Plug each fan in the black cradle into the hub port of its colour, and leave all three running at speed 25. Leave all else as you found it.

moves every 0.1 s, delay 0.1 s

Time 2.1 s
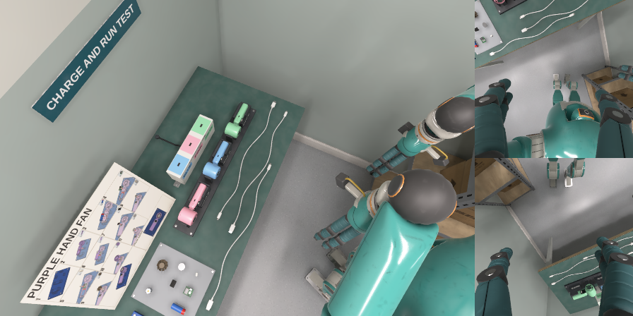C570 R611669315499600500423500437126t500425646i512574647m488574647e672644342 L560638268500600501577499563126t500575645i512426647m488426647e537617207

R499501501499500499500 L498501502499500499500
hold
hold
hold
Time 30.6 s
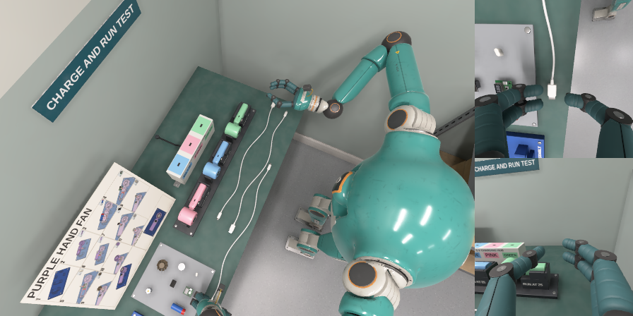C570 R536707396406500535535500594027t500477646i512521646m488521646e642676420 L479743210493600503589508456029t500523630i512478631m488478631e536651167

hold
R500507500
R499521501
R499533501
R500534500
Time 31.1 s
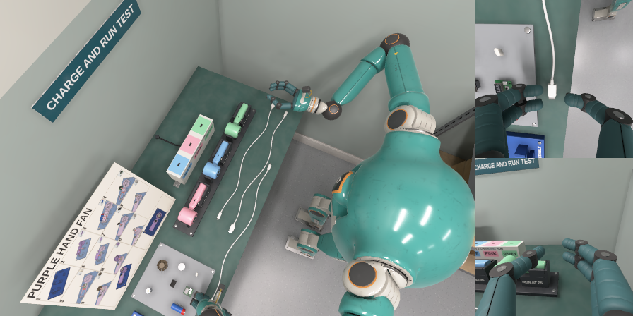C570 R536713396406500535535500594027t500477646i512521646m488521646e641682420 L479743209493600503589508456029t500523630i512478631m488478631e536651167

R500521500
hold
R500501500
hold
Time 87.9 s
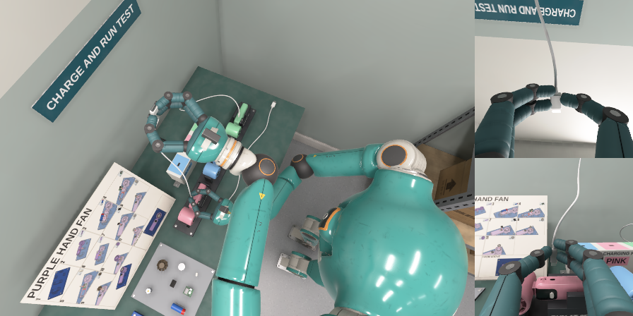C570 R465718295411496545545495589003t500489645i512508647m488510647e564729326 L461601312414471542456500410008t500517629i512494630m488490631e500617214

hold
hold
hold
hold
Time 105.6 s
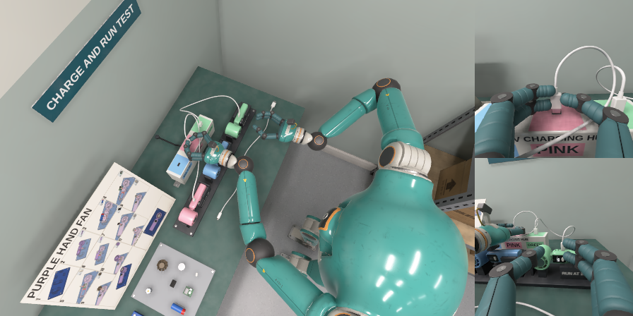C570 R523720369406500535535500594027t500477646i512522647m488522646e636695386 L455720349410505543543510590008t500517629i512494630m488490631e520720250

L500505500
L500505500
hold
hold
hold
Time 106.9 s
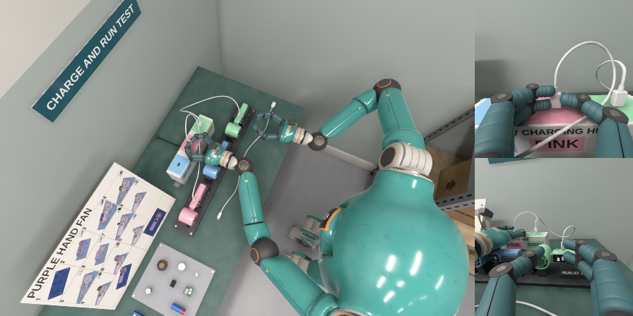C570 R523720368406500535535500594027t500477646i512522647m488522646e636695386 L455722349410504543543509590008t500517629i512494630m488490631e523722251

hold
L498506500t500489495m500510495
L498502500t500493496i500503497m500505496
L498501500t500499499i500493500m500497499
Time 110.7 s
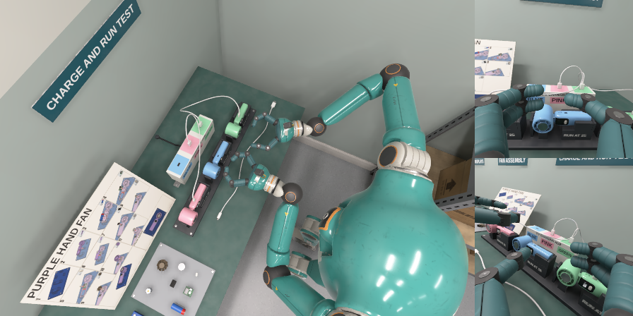C570 R516712350403511480477464590049t500460639i512526631m488528631e635677390 L492708313412503547547500588027t500523630i512479631m488479631e535743225

R501503486519479489500t500512489m500495500 L476511443500501501500e489508436
R503508492519480488500t500510492m500496500 L474510444500501501500e490502434
R505512499519483486500t500508496 L475510444500502501500e493496432
R507515505519485485500t500506499 L475510444e496491430
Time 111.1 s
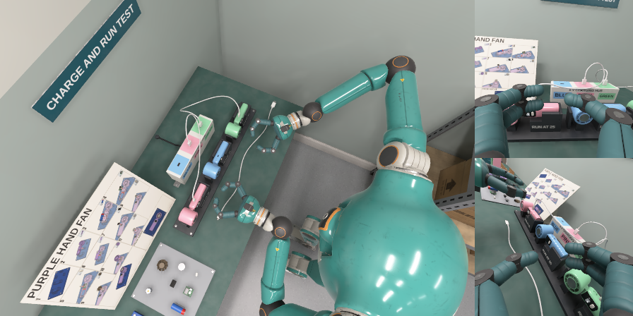C570 R518716347414534462449449569034t500471629i512522631m488523631e634670390 L483712291413502549549501587027t500523630i512479631m488479631e531745195

R508516511518487484500t500505500 L475510444501501501500e503487431
R509518519517489483500t500505500i500499500 L475510445501501501500e523491437
R511518527517492482500t500506499i500497499m500498499 L475510444500502500500e540496447
R513518533517494482500t500500499i500499500m500499500 L475510444e542494453
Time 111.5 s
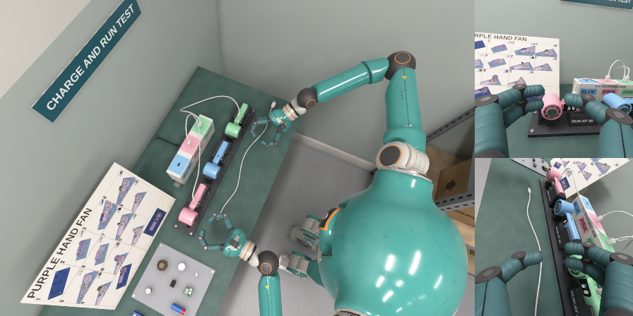C570 R522724354433564462426450545027t500477629i512522631m488522631e632666391 L471716267414501552552500586027t500523630i512479631m488478631e539740168

R514517539516496481500t500499500i500501500 L477510447500501501500e535490461
R514514543515498480500t500498501i500501500 L480508454e530490471
R516512547514501479500 L486507468500500501500e520493482
R518507551514503478500 L492503484e509496491
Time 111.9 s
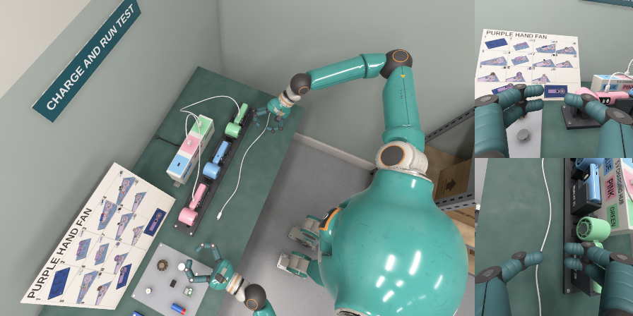C570 R529731374457587477412465532028t500477629i512522630m488522631e627665391 L463719247415500553553500585027t500523630i512479631m488478631e552736154

R520504552512505478500 L497501494e503499497
R522499553511508478500 L499500498
R523499549510509478500
R523500544508510480500
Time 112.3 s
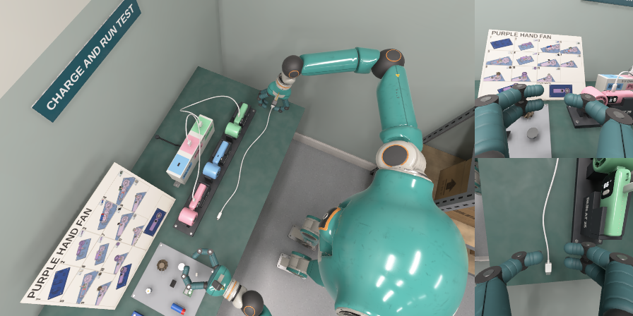C570 R539731397487599495408490538028t500477630i512522630m488522631e621666392 L462720245415500553553500585027t500523630i512479631m488478631e553735153

R517509531505508486500
R508522514502504494500
R502528503501501498500
R500524500
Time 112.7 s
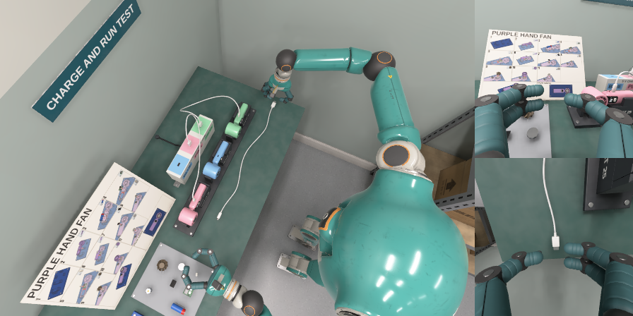C570 R544739406500600500410500544028t500477630i512522630m488522631e617670392 L462720245415500553553500585027t500523630i512479631m488478631e553735153

R499517499
R499509500
hold
hold
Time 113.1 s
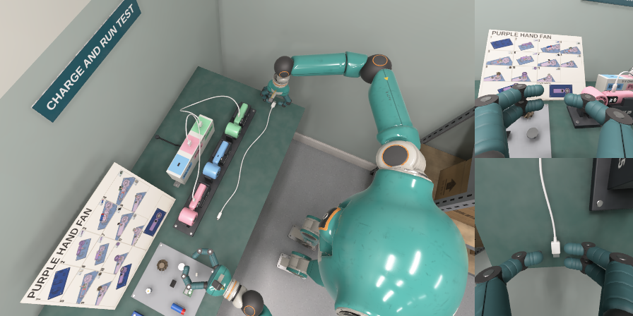C570 R544744405500600500410500544028t500477630i512522630m488522631e616672392 L462720245415500553553500585027t500523630i512479631m488478631e553735153

hold
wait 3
R499510500500499500500
R499519500
R498520501500499500500
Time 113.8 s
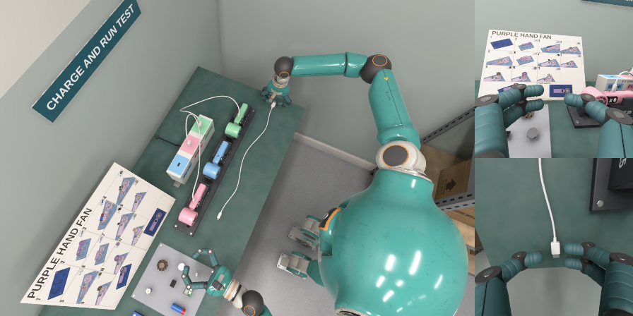C570 R544747405500600500410500543028t500477630i512522630m488522631e615674392 L462720245415500553553500585027t500523630i512479631m488478631e553736153

R499515501500499500500
R499511500
R500507500
hold
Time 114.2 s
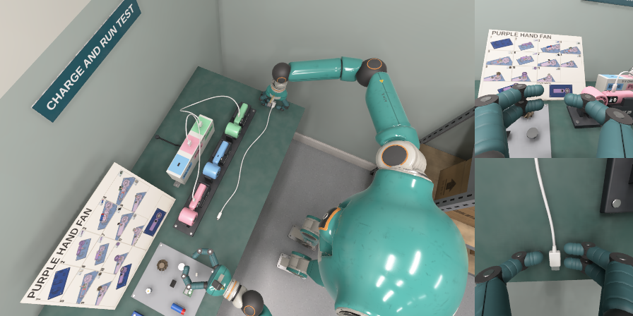C570 R544752406500600500410500543028t500476629i512522630m488521630e614676392 L462720245415500553553500585027t500523630i512479631m488478631e553735153

R500503500m500501500
hold
Ri500501501
Rt500505501i500497501m500497501
Ri500496501m500496501
R500502500
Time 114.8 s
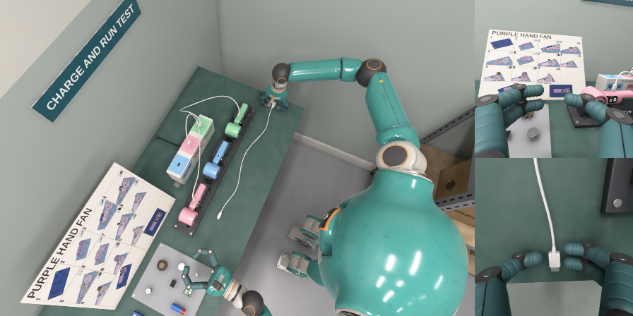C570 R544752406500600500410500543026t500478629i512521630m488521630e614676392 L462720245415500553553500585027t500523630i512479631m488478631e553735153

R501502500t500504500i500495500m500495500
Ri500495500m500495500
Rt500503500i500495500m500495500
Rt500503500i500495500m500495500
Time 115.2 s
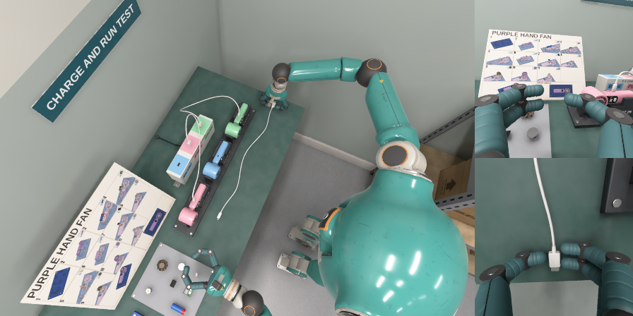C570 R544752406500600500410500543017t500482629i512516631m488516631e615676392 L462720245415500553553500585027t500523630i512479631m488478631e553736153

Rt500503500i500495500m500495500
Rt500504500i500495500m500495500
Rt500499500i500495500m500500499
Ri500495500m500501500
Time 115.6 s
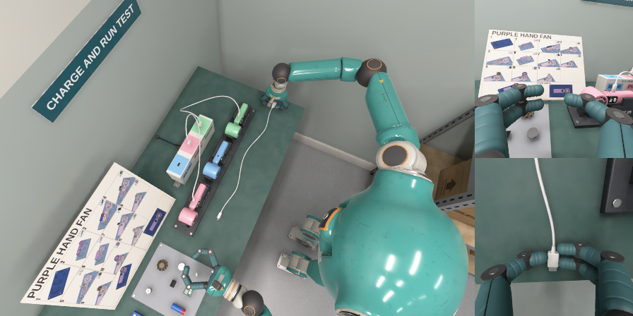C570 R544752406500600500410500543011t500484630i512510631m488513631e615676392 L462720245415500553553500585027t500523630i512479631m488478631e553735153

Ri500495500
Rt500504499i500499499m500497499
R501502500t500508497i500497498m500494498
Rt500511495i500494496m500491496
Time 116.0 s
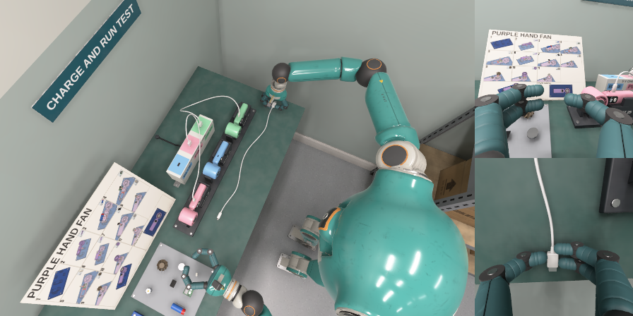C570 R543752406500600500410500543010t500483629i512508630m488513630e614676392 L462720245415500553553500585027t500523630i512479631m488478631e553736153

Ri500493496
Rt500509495m500491496
R501501500
R501499500
R500495500
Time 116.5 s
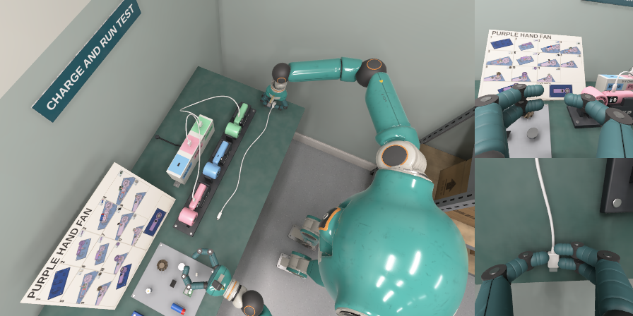C570 R544752406500600500409500543008t500485629i512508630m488513630e615676392 L462720245415500553553500585027t500523630i512479631m488478631e553736153

R500488500
R500483500
R500481500
R500483499
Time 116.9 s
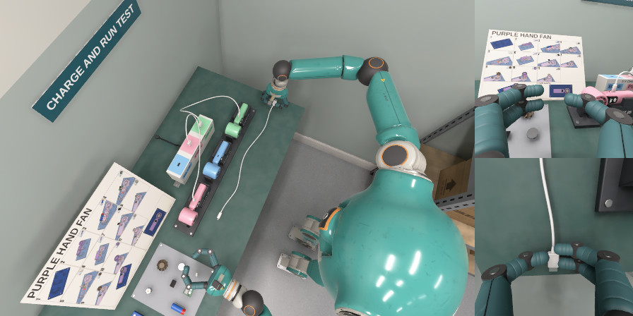C570 R544747406500600500410500543008t500485629i512508630m488512630e615673392 L462720245415500553553500585027t500523630i512479631m488478631e553735153

R500489500
R500495500
R500498500
hold
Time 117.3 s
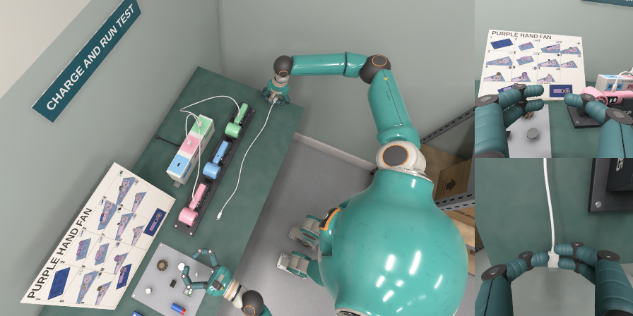C570 R544743406500600500410500543008t500485629i512508630m488512630e616672392 L462720245415500553553500585027t500523630i512479631m488478631e553735153

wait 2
Lt500502502i500498502m500498502
Lt500512511i500487511m500487511
Lt500529517i500468517m500468517
Lt500542514i500459514m500459514
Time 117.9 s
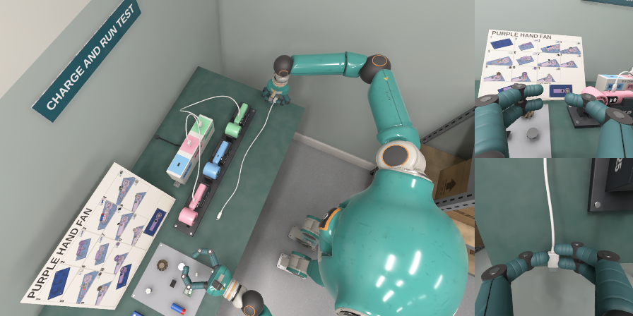C570 R544743406500600500410500543008t500485629i512508630m488512630e616672392 L462720245415500553553500585040t500529636i512472637m488472637e553735153

Lt500539506i500464506m500464506
Lt500526500
Lt500513498i500487498m500487498
Li500493499m500493499
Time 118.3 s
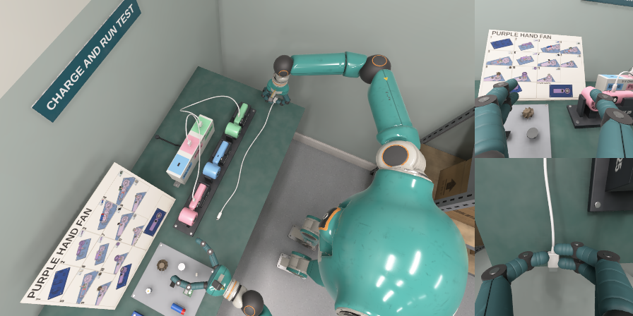C570 R544743406500600500410500543008t500485629i512508630m488512630e616672392 L462720245415500553553500585123t500572646i512432647m488432647e553735153

hold
R499492498501499503500 Lt500491500i500510500m500510500
R497477493504497507500 Lt500488500i500512500m500512500
R496460487507495512500e525470498 Lt500488500i500511500m500511500
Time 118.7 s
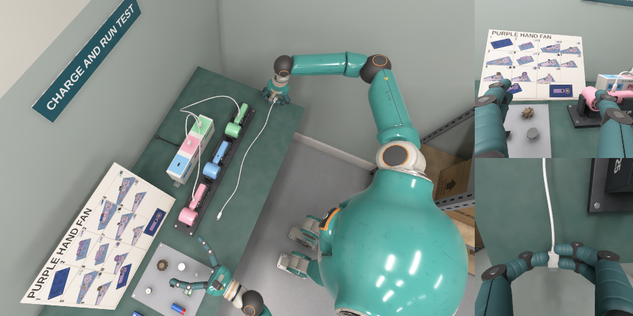C570 R543740405497600502409497541008t500485629i512508630m488512630e619669392 L462720245415500553553500585121t500570646i512432647m488432647e553736153

R494446482510493517500 Lt500491499i500510499m500510499
R491439476511492519500 Lt500493500i500511500m500511500
R487441468512491518500 Lt500494500i500511500m500511500
R483443461513490516500 Lt500494500i500512500m500512500
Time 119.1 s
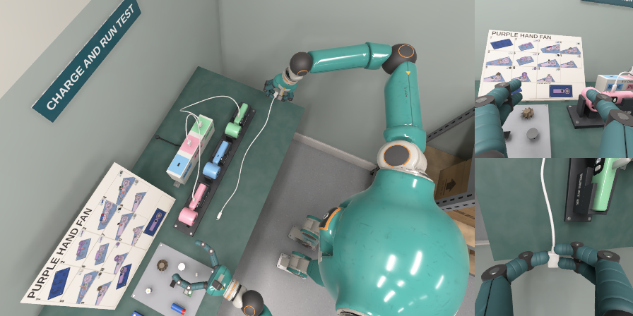C570 R539716396471595515410468529008t500485629i512508630m488512630e631654389 L462720245415500553553500585096t500558646i512446647m488446647e553735153

R480447455513490514500 Lt500493500i500512500m500512500
R478451452512490513500 Lt500493500i500512500m500512500
R477454451512490513500 Lt500492500i500512500m500512500
R476455450513490512500 Lt500491500i500511500m500512500
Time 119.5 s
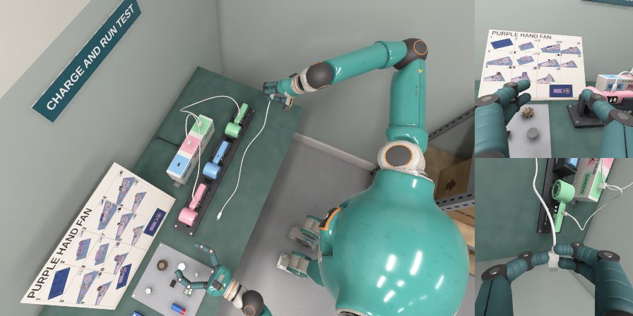C570 R528690374446580528418443503008t500485629i512508630m488512630e626653390 L462720245415500553553500585072t500550646i512461647m488461647e553735153

R475456448514491510500e446506504 Lt500491500i500505500m500505500
R475458447515492509500 Lt500491500i500505500m500505500
R474459446515492509500 Lt500490500
R474460446515492509500 Lt500499500
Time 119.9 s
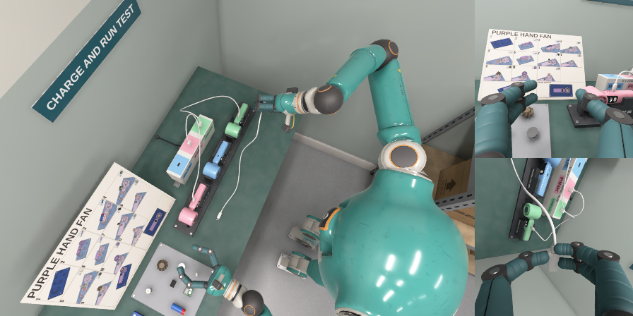C570 R516671350431563536428434479008t500485629i512508630m488512630e598654388 L462720245415500552552500585054t500539646i512468647m488468647e553736153

R474461446516492509500e432481471 Lt500494499i500507499m500507499
R474460445517493508500e446460465 Lt500495500i500501500m500501500
R475459445517493508500e464440458 Lt500492499i500504499m500504499e500500500
R476457447519493509500e477437455 Lt500497500i500498500m500497500
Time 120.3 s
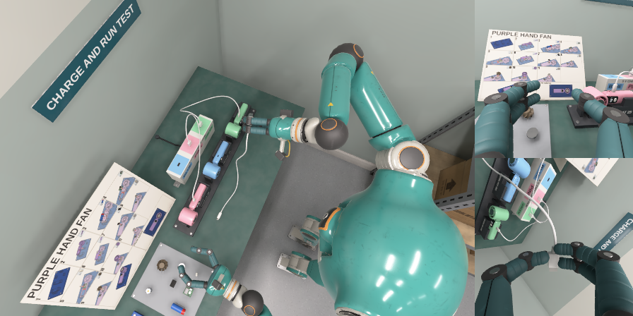C570 R505653327420544541440434455008t500485629i512508630m488512630e574637373 L462720245415500552552500585045t500533646i512471646m488471646e553736153

R477455449521493508500e483442450 Li500498500m500498500
R479455454521494507500e486454451
R482457461520496507500e489468458
R486463471518497506500 L505502507
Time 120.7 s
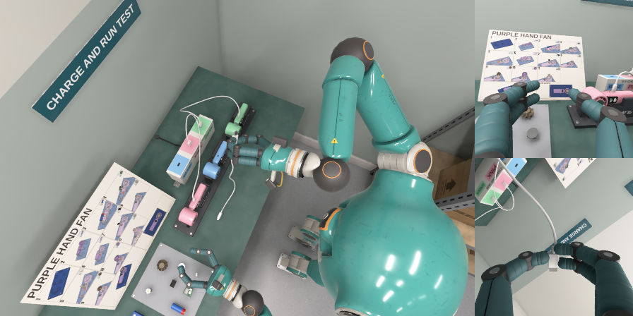C570 R496635308413524544451445433008t500485629i512508630m488512630e567617352 L462720245415500552552500585045t500532645i512470646m488470646e553736153

R491469481516497505500 L515503519500499500500
R495473488514498505500 L526504532500498500500e513522531
R496477491513499504500 L534507542500497500500e520527543
R497478492512499503500 L537507547500497500500e527527552
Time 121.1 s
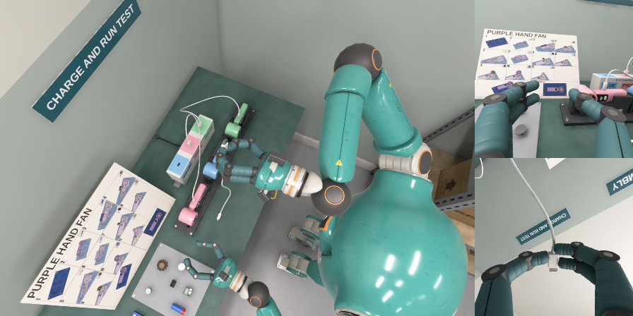C570 R492621300411506545456459420008t500485629i512508630m488512630e567611344 L470722255414500551551500586045t500532645i512470646m488470646e558745166

R497477493512499504500 L537508550500497500500e531523556
R497475494513500504500e501494493 L536508552500497500500e532517557
R497473495515501504500 L535509553500497499500e531511556
R498470496517502504500 L530507548500498499500e527505549
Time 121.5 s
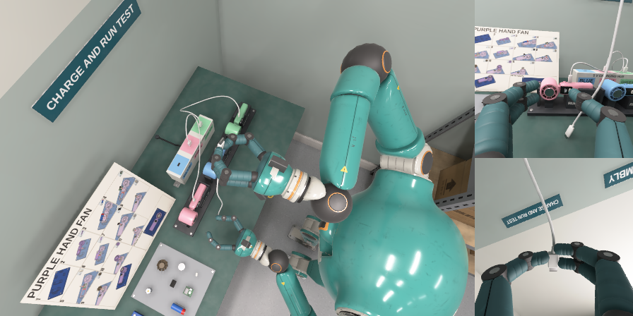C570 R490609297411491545458476412008t500485629i512508630m488512630e568608340 L489726281411500546546500589045t500532645i512470646m488470646e572753192

R500467498518502505500 L524505539500498500500e520501537
R501468499518502505500 L516504526
R500472500516502504500 L508502513
R499481500511502503500e503498500 L503501505
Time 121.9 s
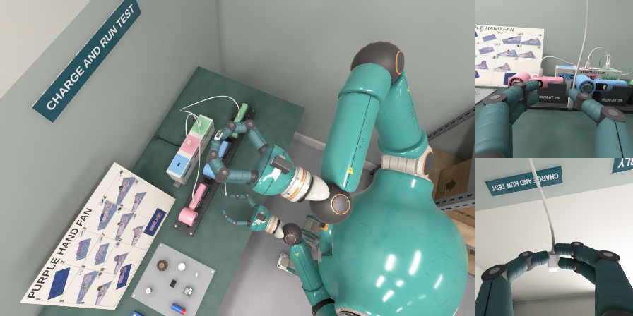C570 R490595297414473543456497410008t500485629i512508630m488512630e573603338 L496727293410500544544500590045t500532645i512470646m488470646e579753203

R500491499e499501501
R500499500501500500500
hold
hold
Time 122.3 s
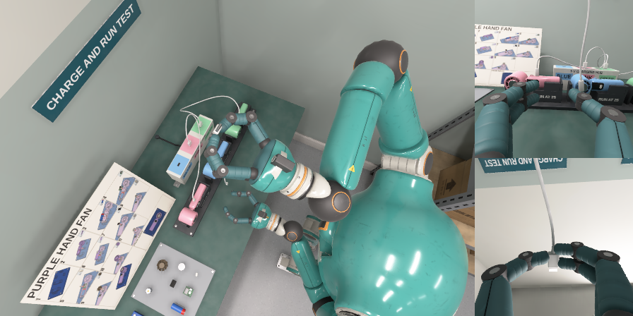C570 R490592297414470542456500410008t500485629i512508630m488512630e573603339 L496727294410500544544500590045t500532645i512470646m488470646e579752203

hold
hold
hold
hold
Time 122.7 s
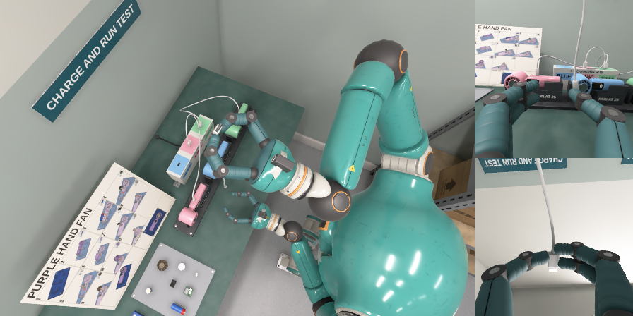C570 R490592297414470542456500410008t500485629i512508630m488512630e573603339 L496727293410500544544500590045t500532645i512470646m488470646e579753203

hold
hold
hold
hold
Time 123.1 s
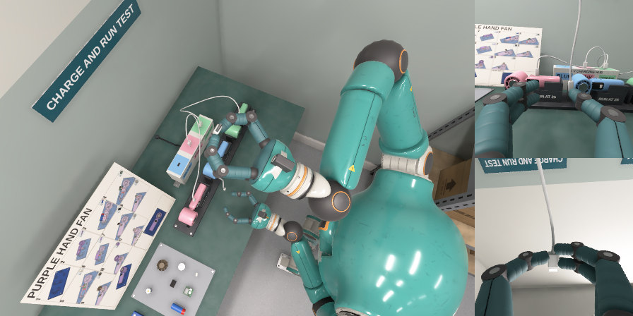C570 R490592297414470542456500410008t500485629i512508630m488512630e573603339 L496727293410500544544500590045t500532645i512470646m488470646e579753203

hold
hold
hold
hold
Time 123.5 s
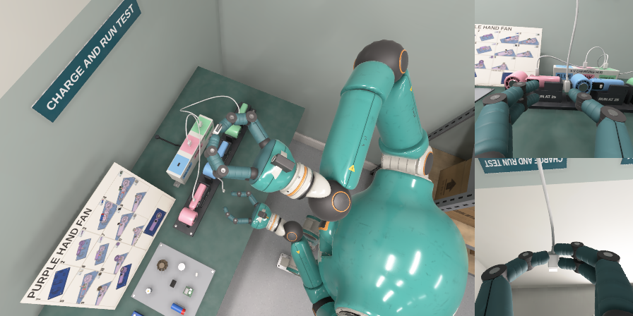C570 R490592297414470542456500410008t500485629i512508630m488512630e573603339 L496727293410500544544500590045t500532645i512470646m488470646e579753203

hold
hold
hold
hold
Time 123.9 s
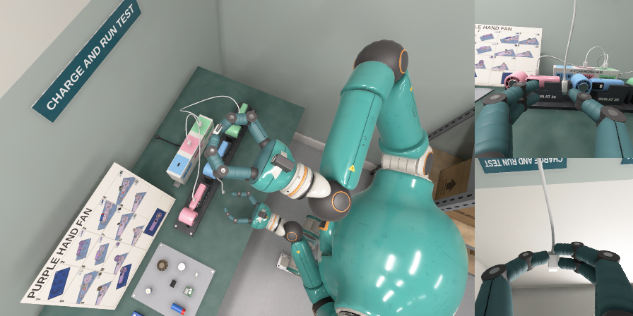C570 R490592297414470542456500410008t500485629i512508630m488512630e573603339 L496727293410500544544500590045t500532645i512470646m488470646e579753203

hold
hold
hold
hold
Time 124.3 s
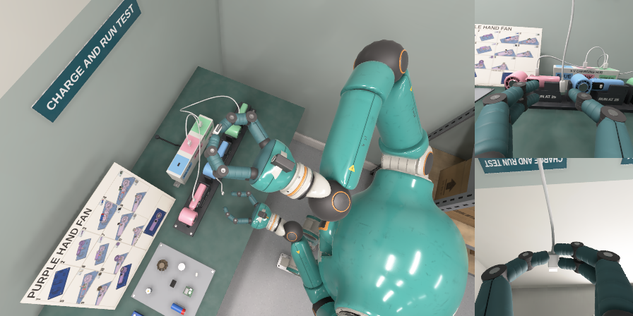C570 R490592297414470542456500410008t500485629i512508630m488512630e573603339 L496727293410500544544500590045t500532645i512470646m488470646e579753203

hold
hold
hold
hold
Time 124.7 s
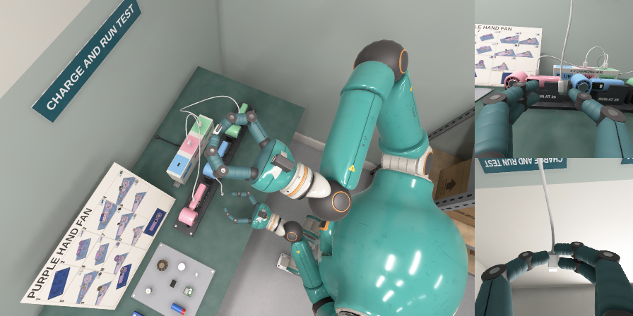C570 R490592297414470542456500410008t500485629i512508630m488512630e573603339 L496727293410500544544500590045t500532645i512470646m488470646e579753203

hold
hold
hold
hold
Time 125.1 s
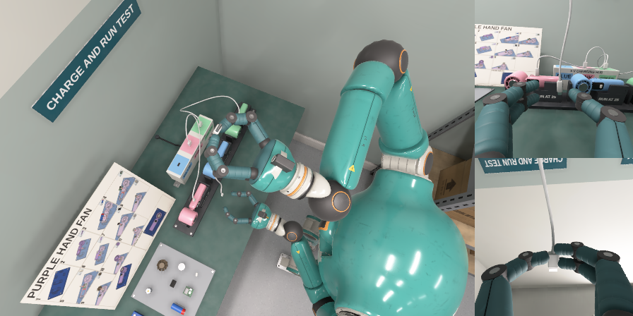C570 R490592297414470542456500410008t500485629i512508630m488512630e573603339 L496727293410500544544500590045t500532645i512470646m488470646e579753203

hold
hold
hold
hold
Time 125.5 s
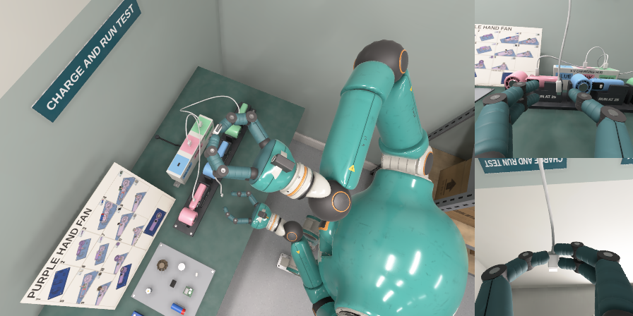C570 R490592297414470542456500410008t500485629i512508630m488512630e573603339 L496727293410500544544500590045t500532645i512470646m488470646e579753203

L495499508500500498500t500495500i500504500m500505500
L490497514500500496500
L487498514t500495500i500504500
L485500510t500495500i500504500m500504500
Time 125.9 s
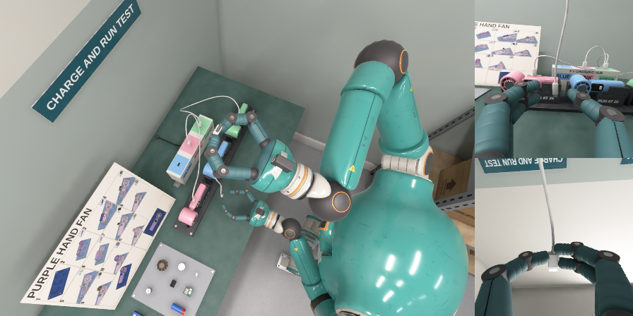C570 R490592297414470542456500410008t500485629i512508630m488512630e573603339 L493726298410503544544498590037t500527645i512473646m488474646e576752209

L489500506500501499500t500495500i500504500m500504500
L495499503i500504500m500504500
Li500501500m500501500
L500500500t500493498i500505499m500505499
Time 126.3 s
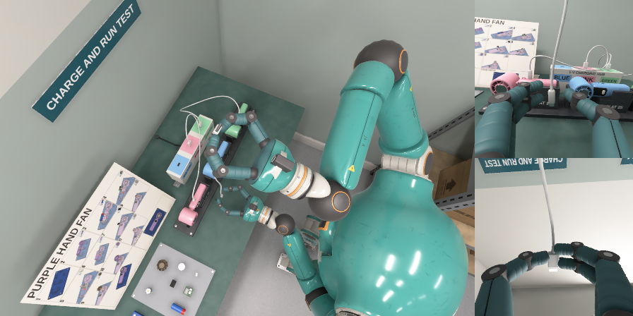C570 R490592297414470542456500410008t500485629i512508630m488512630e573603339 L490726300411504545545498589029t500523645i512477646m488478646e573752211

Lt500498500i500501500m500501500
Lt500494498i500504499m500505499
Lt500503501i500500501m500499501
hold
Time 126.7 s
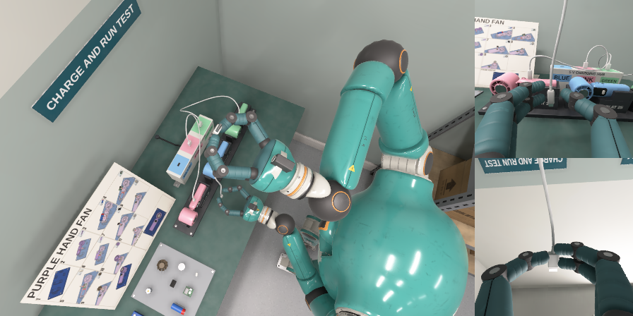C570 R490592297414470542456500410008t500485629i512508630m488512630e573603339 L490726300411504545545498589021t500518644i512480646m488481646e573753211

L500500500500499501500t500499501i500502501m500502501
L499501498501499504500i500504500m500505500
L499501497502500506500t500496500i500505500
L500501497502500505500t500496500i500505500m500505500
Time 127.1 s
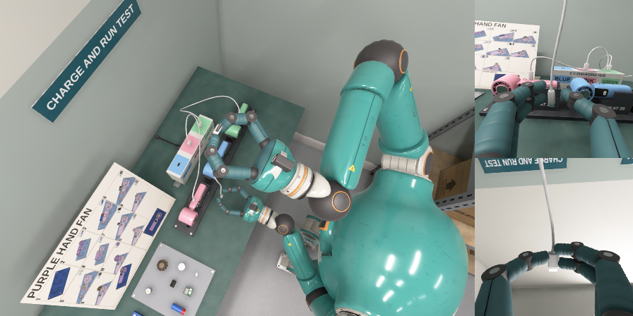C570 R490592297414470542456500410008t500485629i512508630m488512630e573603339 L489726299410499544544499590018t500518645i512482647m488483647e574753210

L500500499501500502500t500496500i500505500m500505500
Lt500496500i500505500m500505500
Lt500496500i500505500m500505500
Lt500496500i500505500m500505500
